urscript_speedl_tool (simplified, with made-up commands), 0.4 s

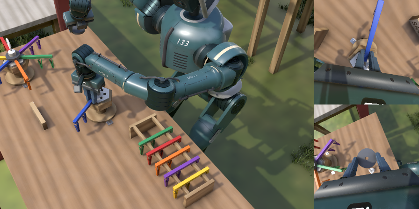R -323 914 1278, -22 85 47, 91 0 42, 52. L -235 996 943, 1 100 0, -90 0 44, 14. Base. Camera 1892, 1 74 68, 100 -1 0

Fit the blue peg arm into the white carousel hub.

right: speedl(in_tool([0.000, 0.000, 0.000, 0.00, 0.00, 0.00]), a=5)
right: rq_move(157)
left: speedl(in_tool([-0.001, -0.002, -0.009, 0.00, 0.00, 0.00]), a=5)
left: rq_move(204)
set_base([0.000, 0.000, 0.000])
